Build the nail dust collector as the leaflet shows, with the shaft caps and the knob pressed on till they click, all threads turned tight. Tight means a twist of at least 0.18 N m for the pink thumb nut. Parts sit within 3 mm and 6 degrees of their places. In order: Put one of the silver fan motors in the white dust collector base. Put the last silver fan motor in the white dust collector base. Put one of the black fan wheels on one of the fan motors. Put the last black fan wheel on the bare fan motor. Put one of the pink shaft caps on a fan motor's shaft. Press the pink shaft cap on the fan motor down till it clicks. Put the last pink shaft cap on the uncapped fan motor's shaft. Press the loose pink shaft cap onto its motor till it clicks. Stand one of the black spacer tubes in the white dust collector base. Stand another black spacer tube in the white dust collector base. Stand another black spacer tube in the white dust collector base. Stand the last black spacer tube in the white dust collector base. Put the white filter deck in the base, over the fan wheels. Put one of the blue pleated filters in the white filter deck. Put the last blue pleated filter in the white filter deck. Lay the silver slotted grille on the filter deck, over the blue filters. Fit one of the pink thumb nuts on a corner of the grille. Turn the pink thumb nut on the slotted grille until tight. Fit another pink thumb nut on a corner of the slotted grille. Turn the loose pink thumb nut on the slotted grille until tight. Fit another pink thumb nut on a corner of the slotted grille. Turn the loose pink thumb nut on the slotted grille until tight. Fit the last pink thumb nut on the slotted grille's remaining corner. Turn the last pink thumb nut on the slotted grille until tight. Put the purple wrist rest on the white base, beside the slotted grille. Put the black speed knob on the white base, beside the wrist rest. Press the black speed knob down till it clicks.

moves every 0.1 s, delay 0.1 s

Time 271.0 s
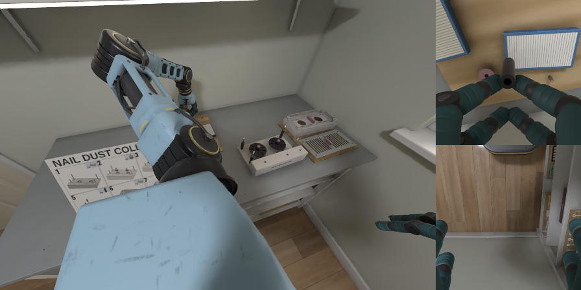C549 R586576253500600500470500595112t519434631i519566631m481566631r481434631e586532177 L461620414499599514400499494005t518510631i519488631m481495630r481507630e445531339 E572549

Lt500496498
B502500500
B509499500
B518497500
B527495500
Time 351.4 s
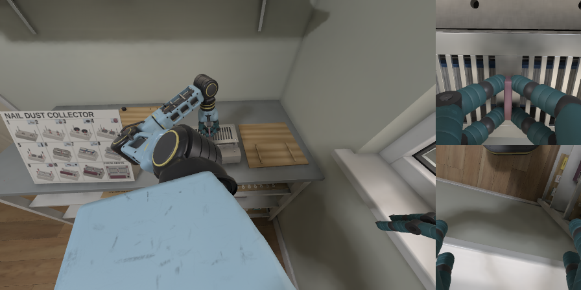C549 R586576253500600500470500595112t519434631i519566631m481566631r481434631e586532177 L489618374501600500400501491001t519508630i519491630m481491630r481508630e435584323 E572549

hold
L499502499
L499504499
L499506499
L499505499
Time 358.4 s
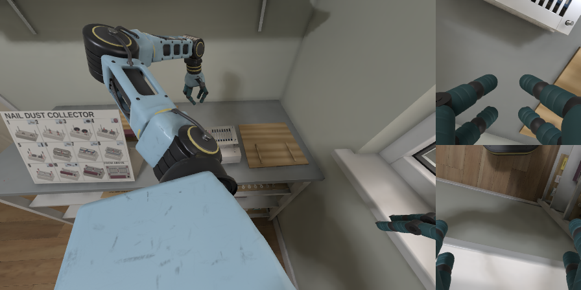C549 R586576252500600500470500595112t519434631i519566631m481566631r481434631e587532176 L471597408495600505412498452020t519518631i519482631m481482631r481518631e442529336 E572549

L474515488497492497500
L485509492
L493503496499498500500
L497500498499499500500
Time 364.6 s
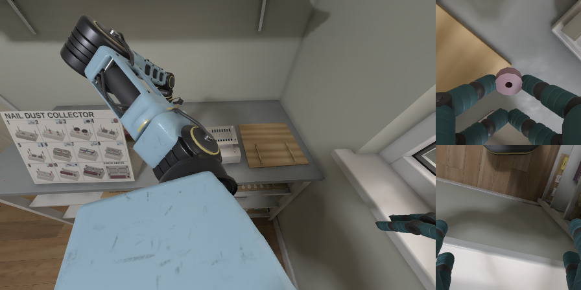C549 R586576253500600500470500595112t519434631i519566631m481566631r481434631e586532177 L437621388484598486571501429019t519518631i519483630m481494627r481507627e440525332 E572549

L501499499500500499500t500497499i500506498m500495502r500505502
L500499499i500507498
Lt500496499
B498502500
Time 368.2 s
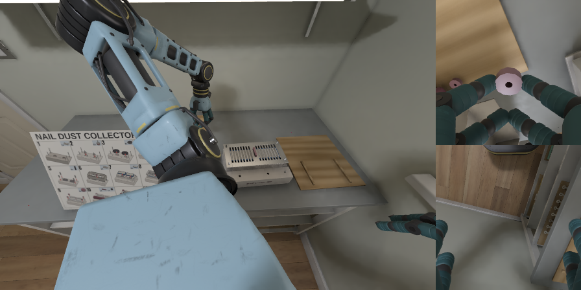C549 R586576253500600500470500595112t519434631i519566631m481566631r481434631e586532177 L485606371492598482595501468019t519518630i519483631m481494627r481507627e449511330 E572549

L554502454499482499500e505502506
L550508454500483499500e507504510
L540514461499488499500e511504513
L529517471
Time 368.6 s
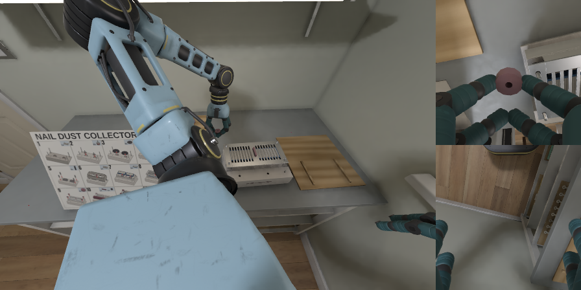C549 R586576253500600500470500595112t519434631i519566631m481566631r481434631e586532177 L502608357496598481599502487019t519518630i519483631m481494627r481507627e452512332 E572549

L517514482
L508508491500499499500
L502502496
Lt500494499i500511496m500498501r500501501
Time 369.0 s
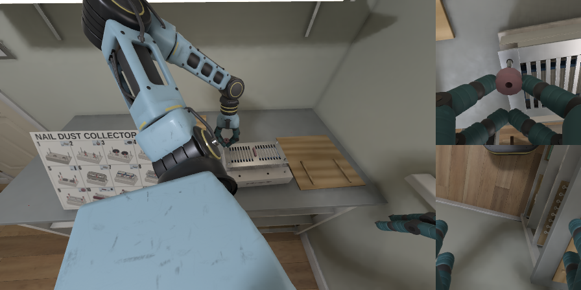C549 R586576253500600500470500595112t519434631i519566631m481566631r481434631e586532177 L508612351497598480600501491019t519518630i519483631m481494627r481507627e454513335 E572549

Lt500497500i500507498m500494502r500506502
hold
Lt500496499m500496501r500504501
hold
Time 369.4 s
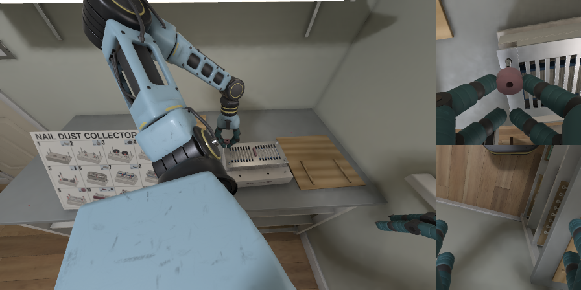C549 R586576253500600500470500595112t519434631i519566631m481566631r481434631e586532177 L508612351497598480600501491020t519519631i519483631m481490628r481510628e454513335 E572549

L499499500
hold
hold
hold
L499503499
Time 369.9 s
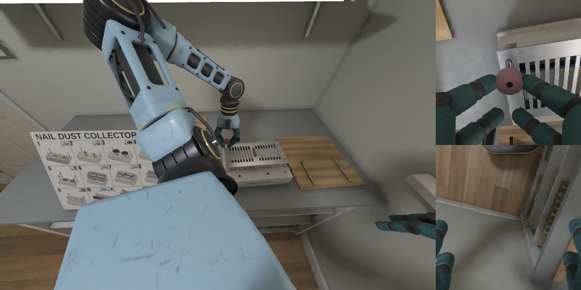C549 R586576253500600500470500595112t519434631i519566631m481566631r481434631e586532177 L508612352497598480600501491020t519519631i519483631m481488629r481512629e454513335 E572549

L498507499500500499500
L498510499
L498510499
L499509499
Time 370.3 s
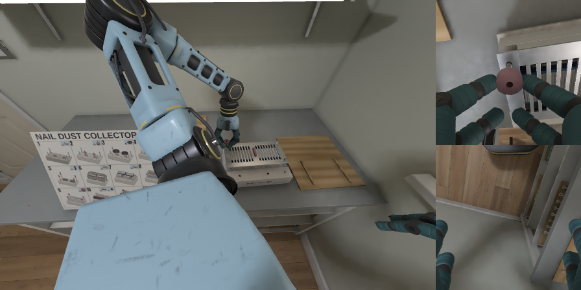C549 R586576253500600500470500595112t519434631i519566631m481566631r481434631e586532177 L508614352498598480600500491020t519519631i519483631m481488629r481512629e454513336 E572549

L499508499
L499508498
L499508498
hold
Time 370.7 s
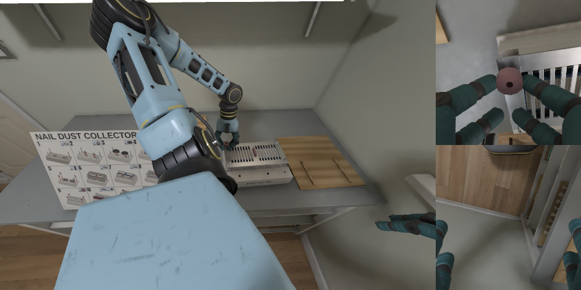C549 R586576253500600500470500595112t519434631i519566631m481566631r481434631e586532177 L508617352498598480600500491020t519519631i519483631m481488629r481512629e455514337 E572549

L500503499
hold
hold
hold
L496500500500523500500
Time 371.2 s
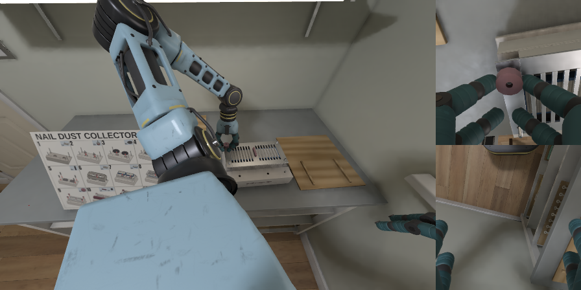C549 R586576253500600500470500595112t519434631i519566631m481566631r481434631e586532177 L508618352498598480600500491020t519519631i519483631m481488629r481512629e456515338 E572549

L493500501500547500500
L492500503500565500500t500494498i500508497m500502499r500499499
L492500505500571501500t500493498i500510497m500504499r500497499
L493500506500572501500t500492497i500512495m500505498r500495498
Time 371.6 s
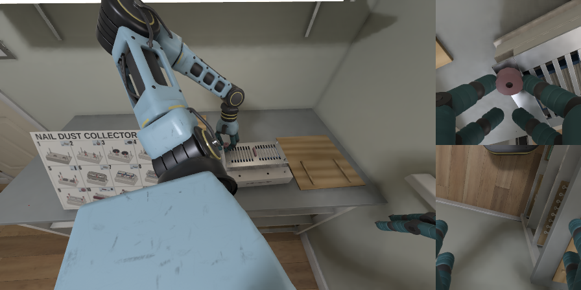C549 R586576253500600500470500595112t519434631i519566631m481566631r481434631e586532177 L506619353489598483583500444020t519518631i519483631m481489629r481511628e456518340 E572549

L495500507500573501500t500491497i500513495m500506498r500494498
L496500508500573500500t500490497i500515494m500506498r500494498
L498500509500573500500t500490497m500505498
L500499509500573500500
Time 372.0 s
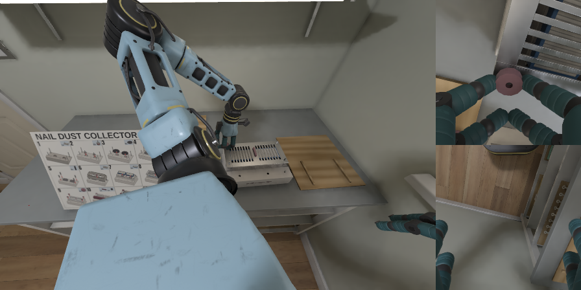C549 R586576253500600500470500595112t519434631i519566631m481566631r481434631e586532177 L504619355480598495524500403019t519518631i519483630m481493627r481507627e456519341 E572549

L502499508500573500500
L504499507500573501500i500515494
L506500506500573501500
L508500504500573500500
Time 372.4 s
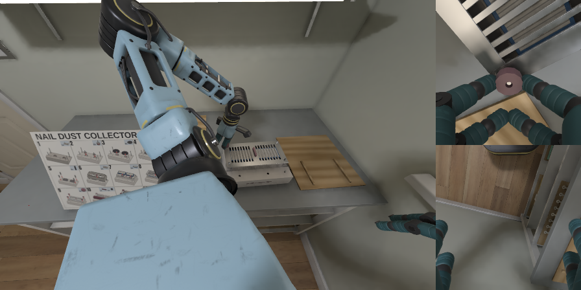C549 R586576253500600500470500595112t519434631i519566631m481566631r481434631e586532177 L505619359483598512444500417019t519518631i519483630m481494627r481507627e455518339 E572549

L508500503500573500500
L509500500500574500500
L509499498501574500500
L509499496501574500500
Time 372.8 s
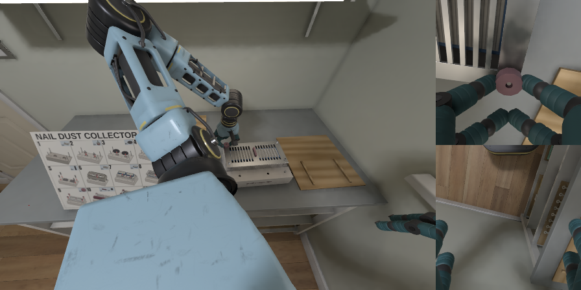C549 R586576253500600500470500595112t519434631i519566631m481566631r481434631e586532177 L508619360497598520401500486019t519518631i519483630m481494627r481507627e452515336 E572549

L508500495500573500500
L507500493500573500500
L506500491500573500500
L504499490501574500500
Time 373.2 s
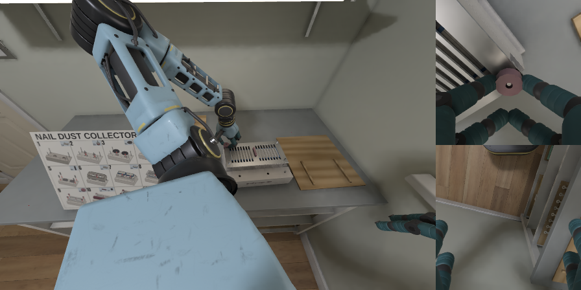C549 R586576253500600500470500595112t519434631i519566631m481566631r481434631e586532177 L512619359515598514431500572019t519518631i519483630m481494627r481507627e448515332 E572549

L502500489500574500500
L500500489500574500500
L498500489500574499500
L496500489500574499500
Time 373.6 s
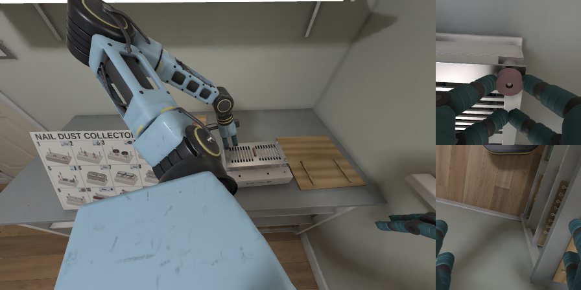C549 R586576253500600500470500595112t519434631i519566631m481566631r481434631e586532177 L513619355520598498508500600019t519518631i519483630m481494627r481507627e443521333 E572549

L494500491500570499500t500493498i500512496m500502499
L495500493500551500500t500497499i500504499m500501500r500499500
Lt500501500i500499500m500499500r500501500
L498500498500511500500t500503500i500496500m500497500r500503500
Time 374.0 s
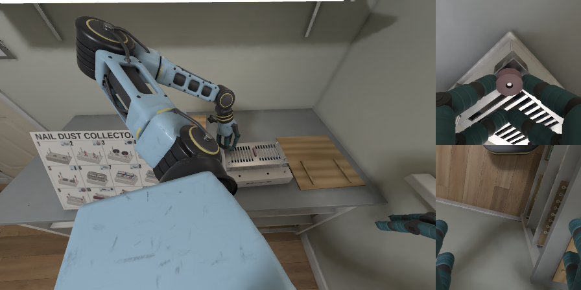C549 R586576253500600500470500595112t519434631i519566631m481566631r481434631e586532177 L511619353515598486568500573019t519519631i519483630m481493627r481507627e442526335 E572549

Lt500505500i500494500m500495500r500505500
L499499499t500506500i500493500m500488502r500511502
Lt500504500i500496500m500487503r500512503
Lt500501500m500489503r500511503
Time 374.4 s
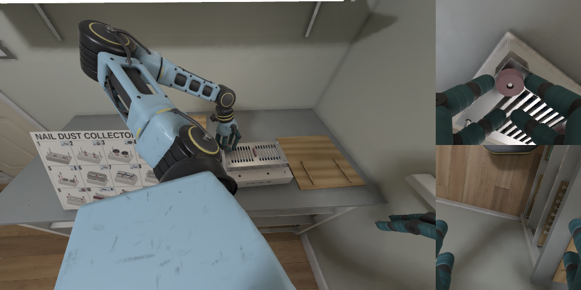C549 R586576253500600500470500595112t519434631i519566631m481566631r481434631e586532177 L511619352514598484575500566029t519523631i519478631m481489628r481511628e442527335 E572549

Lt500499500m500493502r500508502
Lm500496501
Lm500497501r500503501
hold
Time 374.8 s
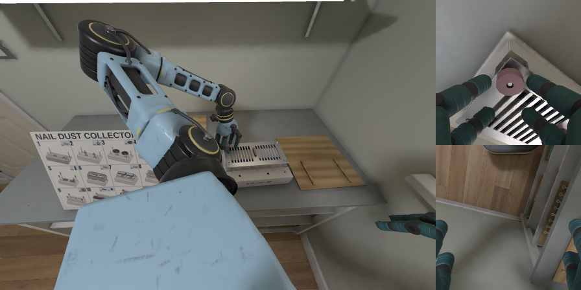C549 R586576253500600500470500595112t519434631i519566631m481566631r481434631e586532177 L511619352514598485575500567032t519524631i519476631m481477631r481523631e442526335 E572549

Li500500501
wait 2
L502500501500476501500
L504500504501451501500
L504499507501433501500
L503499508501426501500
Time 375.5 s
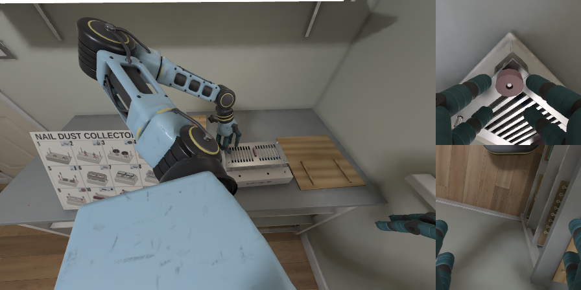C549 R586576253500600500470500595112t519434631i519566631m481566631r481434631e586532177 L512619354517598490550500586032t519524631i519476631m481476631r481524631e443523334 E572549

L501499509500424501500
L499499509500423501500
L497499508500423501500
L494499507500423501500
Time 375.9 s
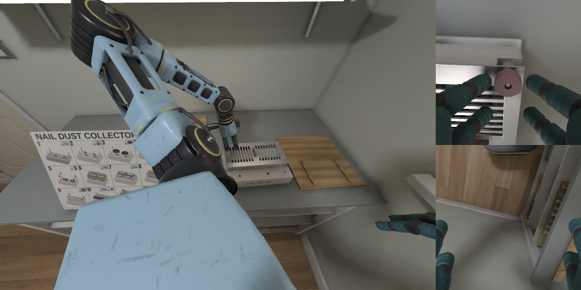C549 R586576253500600500470500595112t519434631i519566631m481566631r481434631e586532177 L512619357517598504478500597032t519524631i519476631m481476631r481524631e446518333 E572549

L492499506499423500500
L491499505499423500500
L490499503499423500500
L489499501499423500500
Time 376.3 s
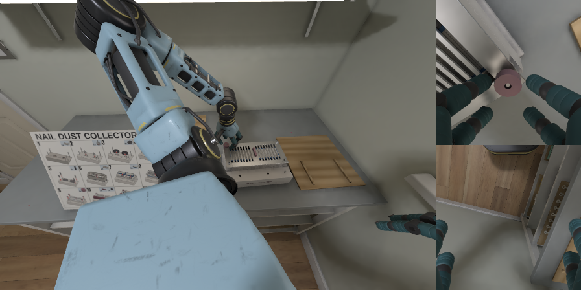C549 R586576253500600500470500595112t519434631i519566631m481566631r481434631e586532177 L510619360506599515406500535032t519524631i519476631m481476631r481524631e453513335 E572549

L489499499499423500500
L489500496499423499500
L490500493499423499500
L492499492499423499500
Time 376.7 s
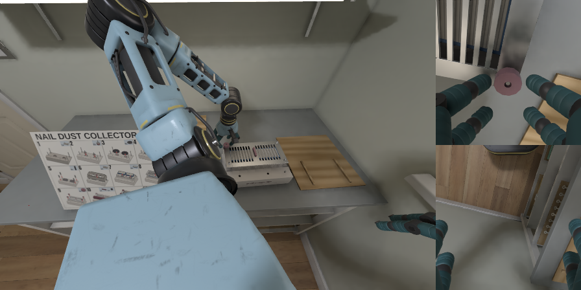C549 R586576253500600500470500595112t519434631i519566631m481566631r481434631e586532177 L506619360494599513408500460032t519524631i519476631m481476631r481524631e455513336 E572549

L493499490500424499500
L495499489500424499500
L497499488500424498500
L500499488500423498500
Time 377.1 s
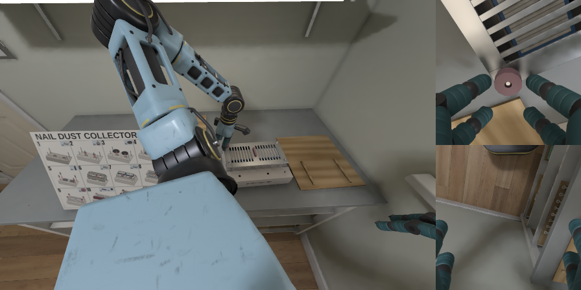C549 R586576253500600500470500595112t519434631i519566631m481566631r481434631e586532177 L504619357487599504472500404032t519524631i519476631m481476631r481524631e457513337 E572549

L502499488501423498500
L505499489501423498500
L507499490501424499500
L509499492501424499500
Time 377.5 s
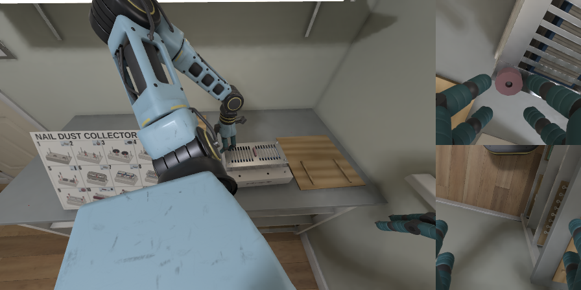C549 R586576253500600500470500595112t519434631i519566631m481566631r481434631e586532177 L505619353491599494557500418032t519524631i519476631m481476631r481524631e458511336 E572549

L510499494501423499500
L510499496502427499500t500495500i500506500m500505500r500495500
L507499498501448499500
L503499499501472500500t500495500i500506500m500505500r500495500
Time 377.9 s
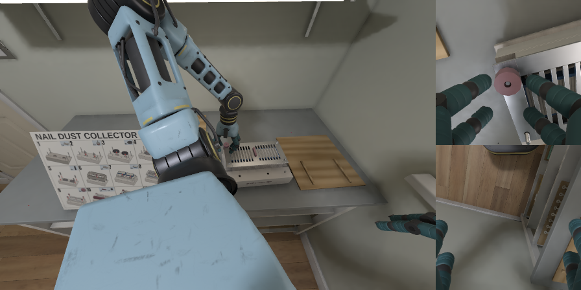C549 R586576253500600500470500595112t519434631i519566631m481566631r481434631e586532177 L508619351499600491600500490030t519524631i519477631m481477631r481523631e461508335 E572549

L501499499500489500500t500499499i500502499m500502499r500498499
Lt500497498i500507497m500506498r500495498
Lt500493497i500513495m500511496r500489496
Lt500490497i500517494m500515495r500485495
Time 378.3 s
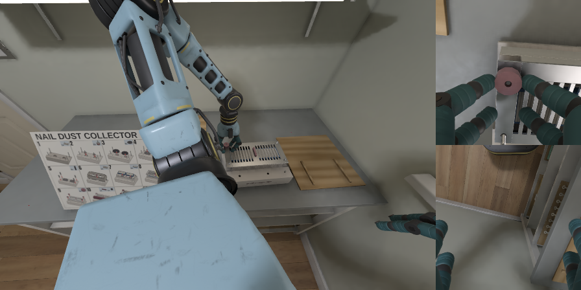C549 R586576253500600500470500595112t519434631i519566631m481566631r481434631e586532177 L509619351501600491599500515022t519519630i519481631m481482631r481518630e463506334 E572549

Li500516494r500488496
Lt500491498i500517494r500492497
L499499499
Lr500497499
Li500516494m500502499
Li500515495r500499500
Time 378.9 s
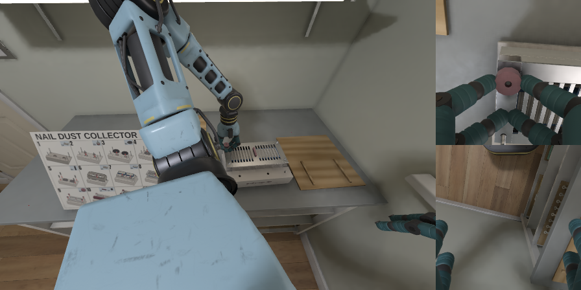C549 R586576253500600500470500595112t519434631i519566631m481566631r481434631e586532177 L509619351501600491599500515019t519518630i519482631m481493627r481507627e463506334 E572549

L498499499500513500500t500493498i500513495m500500501r500499500
L494499499500537500500i500513496m500499500r500501500
L491500500500558500500t500494498i500512496r500501500
L489500502500571500500t500495498i500511496m500499500
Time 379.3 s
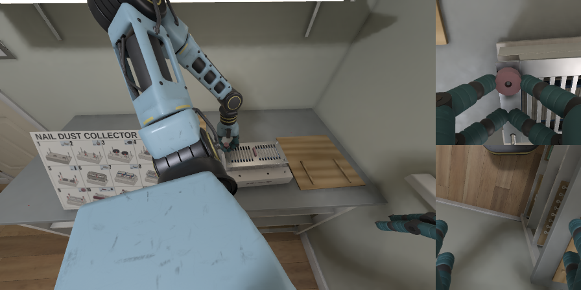C549 R586576253500600500470500595112t519434631i519566631m481566631r481434631e586532177 L508619352499600491599500483019t519517630i519482631m481492627r481508627e460508335 E572549

L489500504500576500500m500498501r500502501
L491499506500577500500t500494498i500512496m500499500r500501500
L493499508500577500500t500492497i500514495m500503499r500497499
L495499509500577500500t500491497i500516494m500505498r500495498
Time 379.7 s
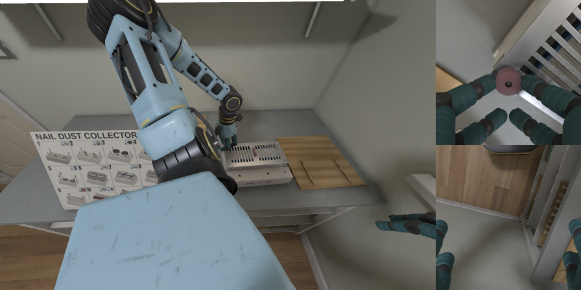C549 R586576253500600500470500595112t519434631i519566631m481566631r481434631e586532177 L504619354493600495551500414019t519518630i519482631m481492627r481509627e456512336 E572549

L497500510501577500500
L500500510501578500500t500490497i500517494m500505499r500495499
L502499510500578500500m500504499r500496499
L505499509500577501500
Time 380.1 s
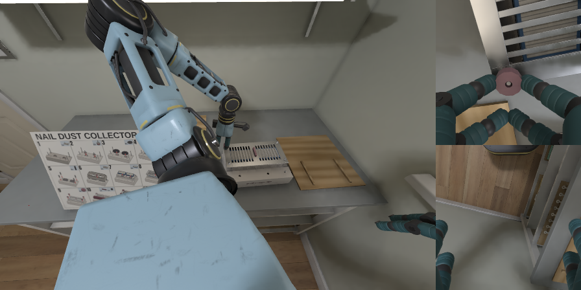C549 R586576253500600500470500595112t519434631i519566631m481566631r481434631e586532177 L504619357492600502476500403019t519518630i519483631m481494627r481507627e454514336 E572549

L507499508500577500500t500492498i500515495m500502499r500499499
L508500506500577500500t500493498i500513496m500500499r500500499
L510500504500578500500i500511496m500498500r500502500
L511500501501578500500t499494499i500509497m500497501r500502501
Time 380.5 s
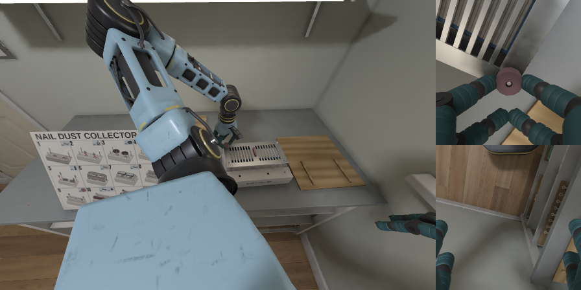C549 R586576253500600500470500595112t519434631i519566631m481566631r481434631e586532177 L507619360496600507410500457019t519518630i519483631m481493627r481507627e452516336 E572549

L511499499501577500500r500502501
L510499497501577500500t499493498i500511496m500500501r500500501
L510500495500577500500t500493498i500510497
L508500492500577500500t500494498i500509497m500499500r500501500
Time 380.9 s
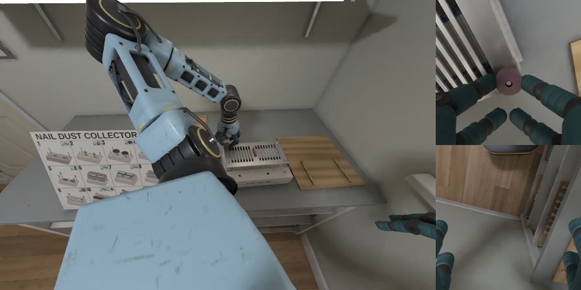C549 R586576253500600500470500595112t519434631i519566631m481566631r481434631e586532177 L511619360504600507415500553019t518518631i519483631m481491628r481509628e449519337 E572549

L507500490500578500500t500495499i500508498m500498501r500503501
L505500489500578500500t500496499i500506498m500496501r500504501
L503500488500578500500t500497499m500496501r500504501
L500500488500577500500i500506498
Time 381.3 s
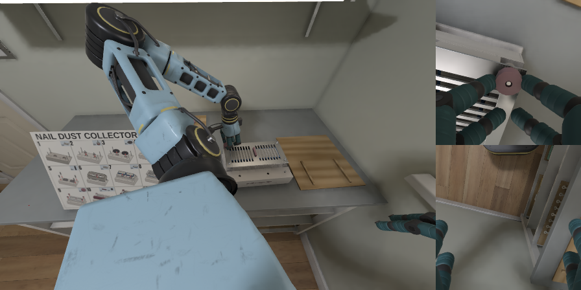C549 R586576253500600500470500595112t519434631i519566631m481566631r481434631e586532177 L513619357508600501487500599020t519518631i519482631m481489629r481512629e447522337 E572549

L497500488500577500500t500496499i500507498m500499500r500501500
L495500488500577500500t500495498i500510497m500502499r500498499
L494500491500565499500t500497499i500505498m500501499r500499499
L496500494500541499500t500501500i500499500m500500501r500500501
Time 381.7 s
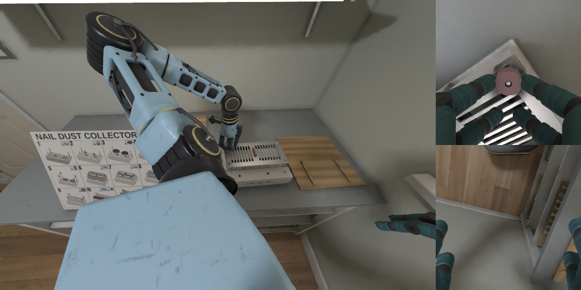C549 R586576253500600500470500595112t519434631i519566631m481566631r481434631e586532177 L512619353506600494566500575020t519518631i519482631m481488629r481512629e445525337 E572549

Lt500503500i500498500m500497501r500503501
L499499498500506500500t500505500i500496500m500495501r500505501
Lt500506500i500494500m500491501r500508501
Lt500503501i500495500m500491501r500509501
